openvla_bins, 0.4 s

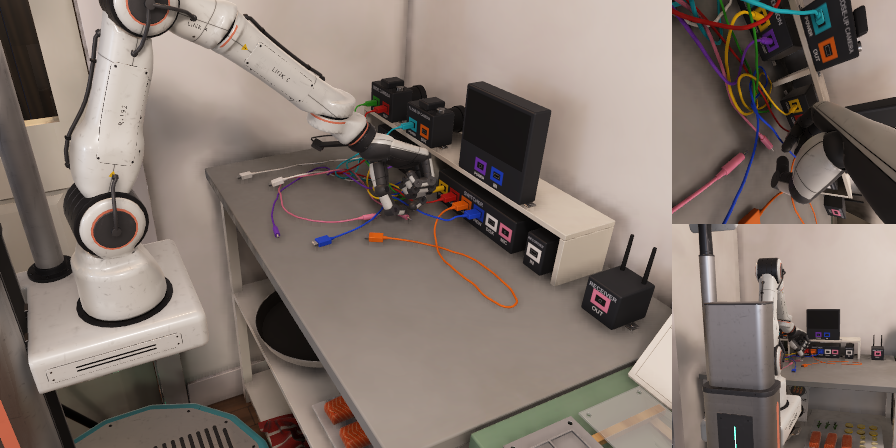R 163 -22 1257, 30 95 10, 81 -31 50, 1, tips 25 49 154, 26 81 155, 9 61 103, -14 57 92, -30 56 83. Base. Camera 1504, -1 -86 -51

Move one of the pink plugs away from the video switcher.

131 139 139 136 123 131 7 127 126 129 128 131 129 127 128 129 128 128 129 128 128 130 128 128 128
